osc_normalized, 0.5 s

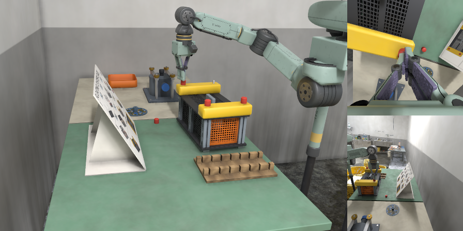R 648 -326 215, 1 -1 -100, 93 38 0, 0. Base. Camera 898 1010 549, -15 -92 -35, -99 15 2

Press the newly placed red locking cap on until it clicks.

[-0.019, -0.005, 0.098, -0.003, -0.006, 0.000, 0.32, 0.000, 0.000, 0.000]
